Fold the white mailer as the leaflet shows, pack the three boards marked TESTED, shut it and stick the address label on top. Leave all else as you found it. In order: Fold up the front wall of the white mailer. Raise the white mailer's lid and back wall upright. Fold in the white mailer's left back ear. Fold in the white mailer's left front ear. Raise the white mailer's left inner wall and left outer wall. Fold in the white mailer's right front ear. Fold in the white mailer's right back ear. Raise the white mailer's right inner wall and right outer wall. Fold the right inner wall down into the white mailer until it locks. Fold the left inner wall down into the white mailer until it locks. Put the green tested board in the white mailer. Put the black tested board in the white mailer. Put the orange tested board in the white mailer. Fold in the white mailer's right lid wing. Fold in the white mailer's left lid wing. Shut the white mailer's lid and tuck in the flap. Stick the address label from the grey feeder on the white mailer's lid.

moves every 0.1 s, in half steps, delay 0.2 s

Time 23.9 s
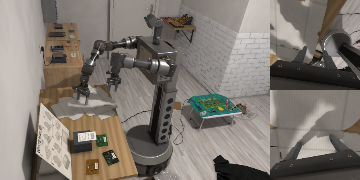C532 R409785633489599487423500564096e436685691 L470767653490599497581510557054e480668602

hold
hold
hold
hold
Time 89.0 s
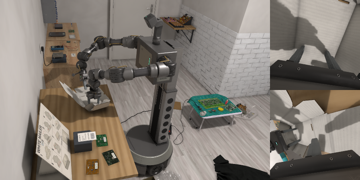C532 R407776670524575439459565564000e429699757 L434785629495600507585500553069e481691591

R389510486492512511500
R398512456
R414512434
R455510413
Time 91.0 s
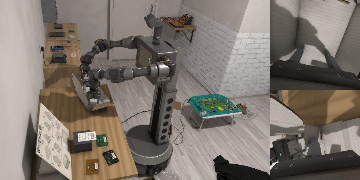C532 R409776654507572431460565564000e430706756 L434785629496600507585500553069e481691591

R489510457
R485514459
R484516463
R488514476
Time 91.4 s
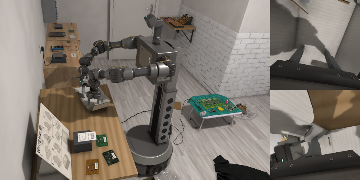C532 R408777646508572431460565564000e429707748 L434785629496600507585500553069e481691591

R495506495
R507492530
R515480562
R506482590503496496500
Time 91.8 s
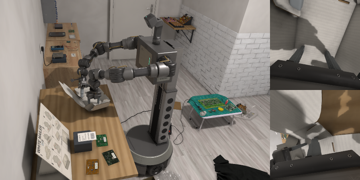C532 R407778642508572431459565564000e428708742 L434785629495600507585500553069e481691591

R492492602505492493500
R479498596511484486500
R474496581516478478509
R470494568524478482500
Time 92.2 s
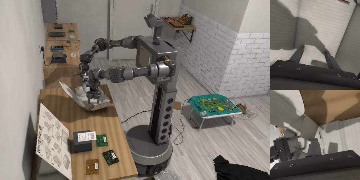C532 R408775661512574434459565564000e430705757 L434785629496600507585500553069e481691591

R470496564532482491519
R473502558536490504500
R475506550538494513513
R478510543538496517500
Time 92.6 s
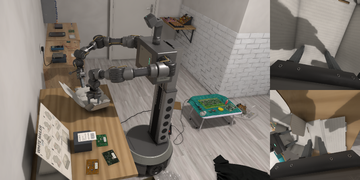C532 R403774675527582450456557569021e427696752 L434785629496600507585500553069e481691591

R477508537537498519514
R480510535535500520500
R480514533535500520507e497472473
R485530528529500517500e497488469 Le502512498
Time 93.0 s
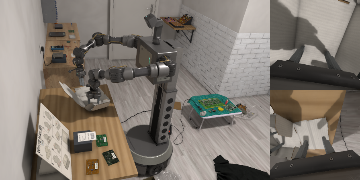C532 R399775684517595473449532580048e426688747 L434785629496600507585500553069e481691591

R488540522524500514500
R492532511
hold
hold
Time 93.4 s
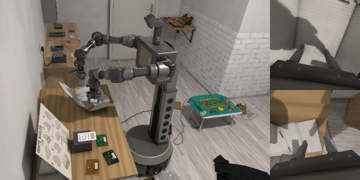C532 R396781690505599491447510584055e425686741 L434785629495600507585500553069e481691591

R496502499
hold
R499506496 L500522500
R503514492 L500524500
R506520489 L500526500
R504522489
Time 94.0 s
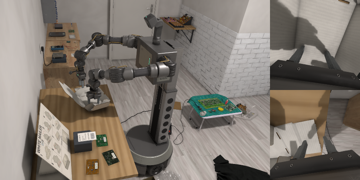C532 R396782690505599491447510584055e425687740 L434785629495600507585500553069e481691591

R502518486
R502512486
R505506483
R508506479
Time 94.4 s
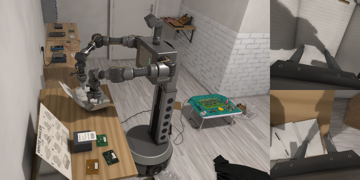C532 R398785688505600491447510584055e425689739 L434785629495600507585500553069e481691591

R507502481
R505494485
R507482483
R510472479
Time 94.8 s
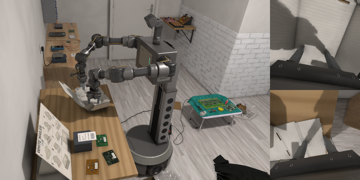C532 R399785686504600493447508584056e425689737 L434785629496600507585500553069e481691591

R512466476
R514462468
R516464464 L500526502
R518472465
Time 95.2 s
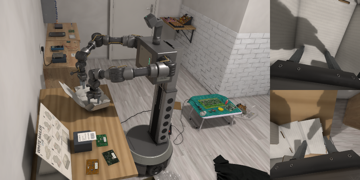C532 R399780685504600493447508585057e425686737 L434785629496600506585500553069e481691591

R505496485
R480534523
R468560541
R476566530
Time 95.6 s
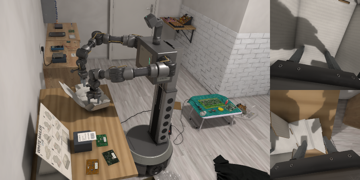C532 R401773682504600493447507584056e425682736 L434785629496600507585500553069e481691591

R493548507
R507526483500500500500
R510502475
R507490483
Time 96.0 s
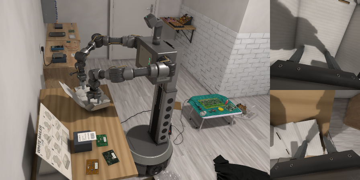C532 R398785688505599492447510584055e425689739 L434785629496600507585500553069e481691591

R506482487 L500526502
R507476485 L500526500
R510470479
R512466476
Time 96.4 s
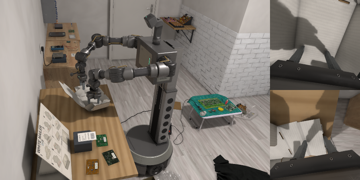C532 R399783685504600492447509584056e425688737 L434785629496600506585500553069e481691591

R515468470 L500526502
R518472465
R515484470498500498481
R507498483
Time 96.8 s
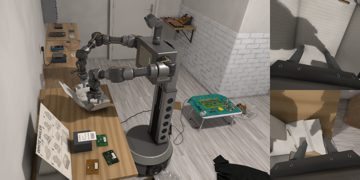C532 R401776682504600492447509584055e425684737 L434785629496600507585500553069e481691591

R499508496500500498463
R496512501
R496512501498500498461
hold
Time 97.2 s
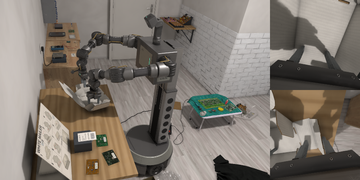C532 R403773679504600492447509584039e425683735 L434785629496600507585500553069e481691591

R496504497500500500500
hold
hold
hold
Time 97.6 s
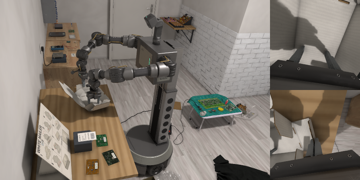C532 R404774679505600491447510584002e425684735 L434785629496600507585500553069e481691591

hold
R496490497500500500505
R499474494
R504460489502500500500e501468494
R507456481e502460488
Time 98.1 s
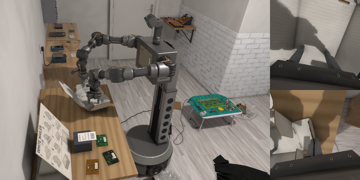C532 R404774679505599491447510584002e425683735 L434785629496600507585500553069e481691591

R513456474504500501500e501466482
R516460468504500503500e504462476
R519466463e506458467
R521472459502500500500
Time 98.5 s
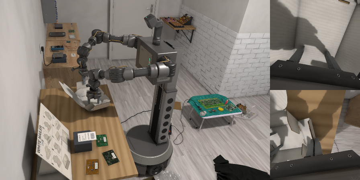C532 R406765675504600493447508584002e425677733 L434785629496600507585500553069e481691591

R522478457502500500500
R524486456
R522492457e506488465
R521498459e508480465
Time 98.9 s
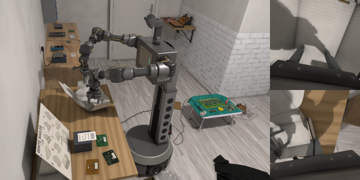C532 R410758668503600495447505585002e427670726 L434785629496600507585500553069e481691591

R513500474
R502502488498500500510
R496500499498498500508
R493496505498500500521
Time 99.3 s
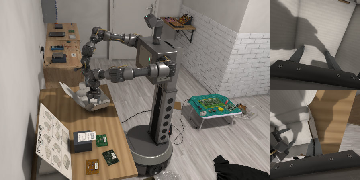C532 R415757661502600496447505585002e428667719 L434785629496600507585500553069e481691591

R490496508
R488496508500500498523
R488490510
R485478516500500500507
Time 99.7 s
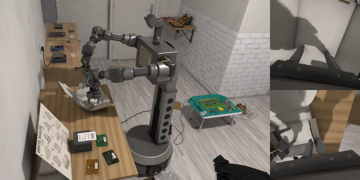C532 R414756662502600495447505585023e428666720 L434785629496600507585500553069e481691591

R482464523
R474458530500500502495 L500520500502498500516
R453474547494500513500 L502486498
R432500563489500527500 L505446495502498500531
